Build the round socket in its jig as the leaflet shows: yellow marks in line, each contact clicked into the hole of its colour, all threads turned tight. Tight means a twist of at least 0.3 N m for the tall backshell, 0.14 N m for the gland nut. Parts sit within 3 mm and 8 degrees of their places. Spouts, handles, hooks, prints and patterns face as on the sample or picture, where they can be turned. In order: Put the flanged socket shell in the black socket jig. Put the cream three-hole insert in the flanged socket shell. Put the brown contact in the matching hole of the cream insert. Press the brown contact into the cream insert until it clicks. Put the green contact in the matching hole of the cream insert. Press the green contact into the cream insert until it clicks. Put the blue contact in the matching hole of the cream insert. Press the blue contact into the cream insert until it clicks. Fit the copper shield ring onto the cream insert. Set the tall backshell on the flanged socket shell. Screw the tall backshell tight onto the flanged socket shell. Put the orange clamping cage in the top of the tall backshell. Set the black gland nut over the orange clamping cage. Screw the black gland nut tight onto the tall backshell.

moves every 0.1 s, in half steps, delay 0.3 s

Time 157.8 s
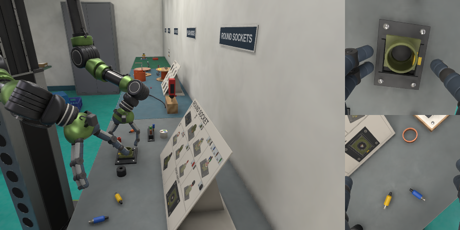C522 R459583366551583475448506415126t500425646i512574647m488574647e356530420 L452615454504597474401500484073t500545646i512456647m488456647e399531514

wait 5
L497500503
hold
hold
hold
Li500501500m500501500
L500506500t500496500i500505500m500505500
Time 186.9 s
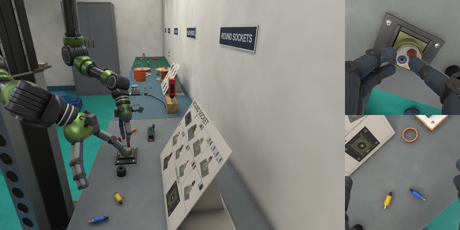C522 R459583366551583475448506415126t500425646i512574647m488574647e356531420 L453610459500600499544499410018t500519648i512484647m488484646e381530528

Lt500493497
L498498501
Lt500497499
L499494504t500507499i500492500m500492500
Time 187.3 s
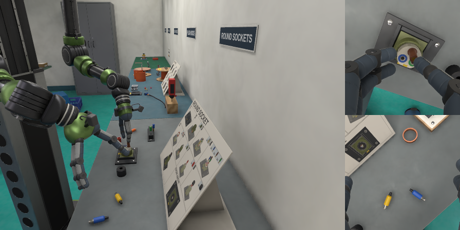C522 R460583366551583476448506415126t500425646i512574647m488574647e356531420 L453609458500600500544500410019t500521647i512484647m488484646e381530527

L500486506t500511500i500488500m500488500
L507478522502500500500t500510500
L517472548i500494500
L530474578504500499500
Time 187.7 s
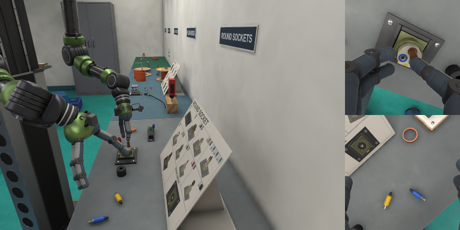C522 R460583366551583475448506415126t500425646i512574647m488574647e356530420 L453608459500600500544500410027t500523646i512479647m488479646e381530528

L541482605506500500500
L549490622509500498500
L553500631511500499500
L553508633511500499500
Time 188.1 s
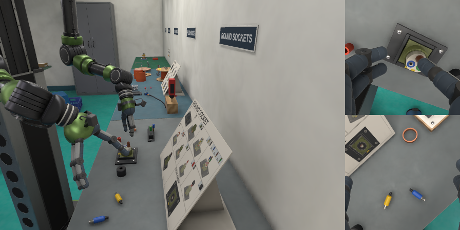C522 R459583366551583476448507415126t500425646i512574647m488574647e356530420 L456605466500600501544501410038t500528646i512473647m488473646e379530528

L553518633511500499500
L548526626510500501500
L544534612508500500500
L534538587506500500500
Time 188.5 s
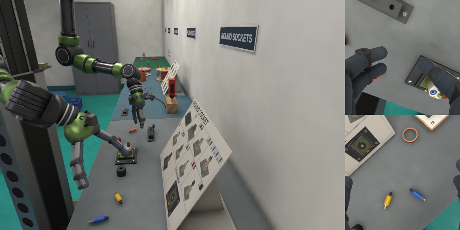C522 R459583366551583475448506415126t500425646i512574647m488574647e356530420 L465605487500600506544505410039t500528646i512473647m488473646e376530524

L521538557
L511528532504500499500
L503518513
hold
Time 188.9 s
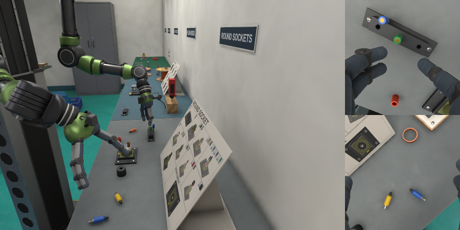C522 R460583366551583475448506415126t500425646i512574647m488574647e356530420 L472611505500600510544509411039t500528646i512473647m488473646e381531520

hold
hold
hold
L500504500t500494500i500505500m500505500
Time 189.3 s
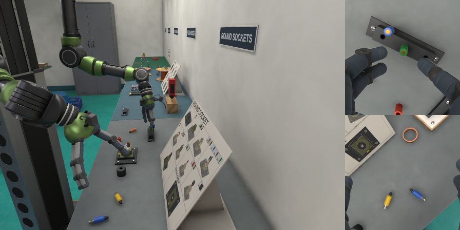C522 R459583366551583475448506415126t500425646i512574647m488574647e356530420 L473613506500599511544510411039t500528646i512473647m488473646e382531519

L500512500
L498526500t500494500i500505500
L498536501t500494500i500505500m500505500
L498536501t500494500i500505500m500505500
L500528502t500494500i500505500m500505500
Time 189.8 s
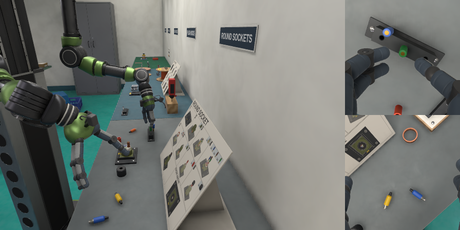C522 R460583366551583475448506415126t500425646i512574647m488574647e356530420 L473615506500599511544510411029t500523646i512477647m488477646e383531519

L498516500t500494500i500505500m500505500
Lt500494500i500505500m500505500
L498502500t500494500i500505500m500505500
Lt500494500i500505500m500505500
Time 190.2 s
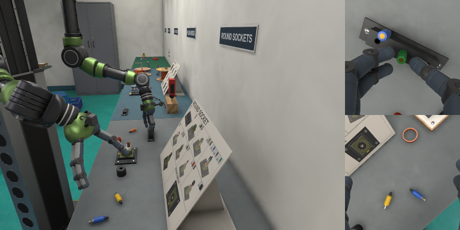C522 R460583366551583475448506415126t500425646i512574647m488574647e356530420 L473620506500599511544510411016t500516646i512483647m488482646e385531519

Lt500494500i500505500m500505500
Lt500499500i500501500m500505500
Lm500505500
Lm500505500
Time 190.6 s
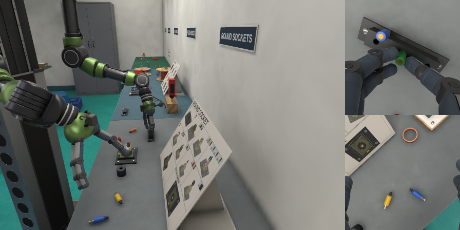C522 R459583366551583475448506415126t500425646i512574647m488574647e356530420 L473620506500599511544510411006t500510646i512487647m488488647e385531519

Lt500500499m500505500
L498498501t500495498i500504498m500501499
L498488501t500494498i500505498m500501499
L498472501m500499499
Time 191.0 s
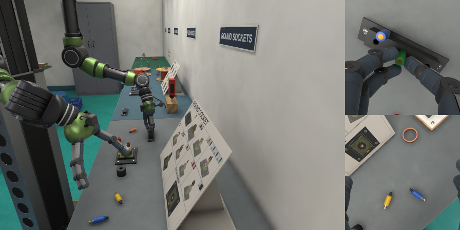C522 R460583366551583475448506415126t500425646i512574647m488574647e356530420 L473620506500599511544510411004t500510646i512486647m488493647e385531519

L497450497t500496499
L493432488t500497499
L481422460
L468420430500498500500
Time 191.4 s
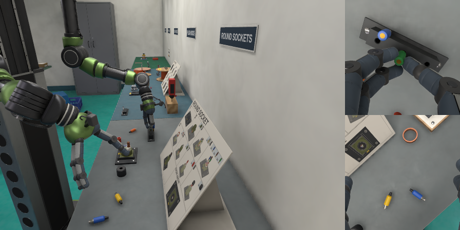C522 R460583366551583475448506415126t500425646i512574647m488574647e356530420 L473617506500599511544510411001t500508646i512486647m488494646e384531519

L457430400500496500500
L448444379498494500500t500496498i500506498m500501500
L443458368498492500500
L440470363498492500500t500495498
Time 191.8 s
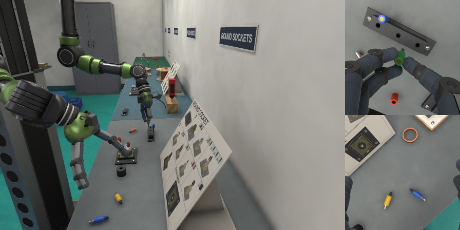C522 R459583366551583475448506415126t500425646i512574647m488574647e356530420 L470606500500599511545510411002t500508646i512486647m488493646e379531520

L440480361i500507498m500501499
L441490359498494500500
L442502363498494500500
L444512372498494501500
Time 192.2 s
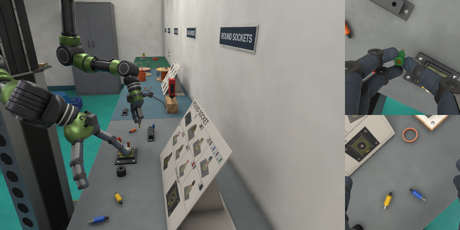C522 R459583366551583475448506415126t500425646i512574647m488574647e356530420 L461599476500599512548510413001t500508645i512486647m488494645e377530527

L456528398498494501500
L469538428
L481544460
L490540483
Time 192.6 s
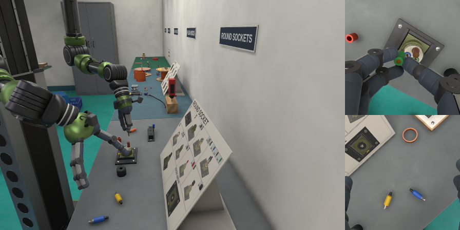C522 R460583366551583475448506415126t500425646i512574647m488574647e356530420 L453600458500599512551510414000t500508645i512486647m488495645e383531527

L495528497
hold
hold
hold
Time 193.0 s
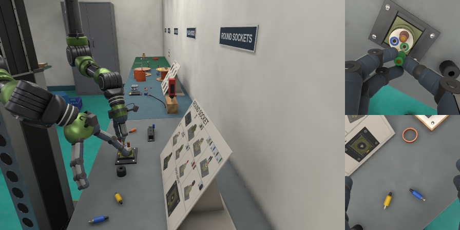C522 R460583366551583476448506415126t500425646i512574647m488574647e356530420 L450607450499599511552510415000t500508645i512486647m488495645e387531524

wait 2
L500502500504500499500
L500504498506500500500
L500508498508500500500
L500510498
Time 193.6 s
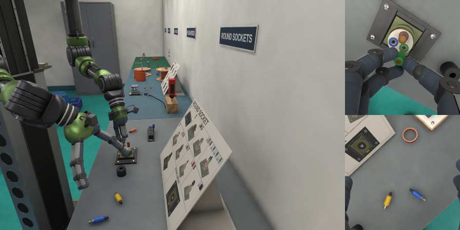C522 R460583366551583476448506415126t500425646i512574647m488574647e356530420 L450608450499599511552510415000t500508645i512486647m488495645e387531524

L498512500
L498512500
L498512501
L498512501
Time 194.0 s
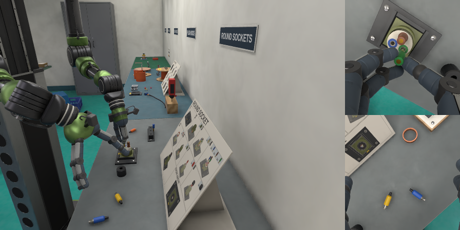C522 R460583366551583475448506415126t500425646i512574647m488574647e356530420 L451609450499599515552513415000t500508645i512486647m488495645e389531522

L500514502
L500514500
L500514500
L498512501
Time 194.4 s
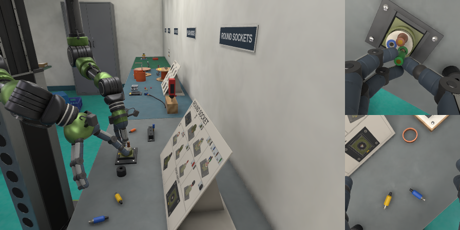C522 R459583366551583475448506415126t500425646i512574647m488574647e356530420 L450612450499599515552513416000t500508645i512486647m488495645e389531522

hold
hold
hold
L498500501500498500500t500497499i500506498
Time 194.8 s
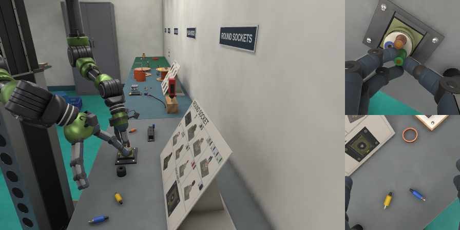C522 R460583366551583475448506415126t500425646i512574647m488574647e356530420 L451614450499599515552513416000t500508645i512486647m488495645e390531521

L498500501500496500500t500499499i500502499
Lt500501500i500499500m500499500
Lt500502500i500498500m500497500
Lt500503500i500497500m500496500
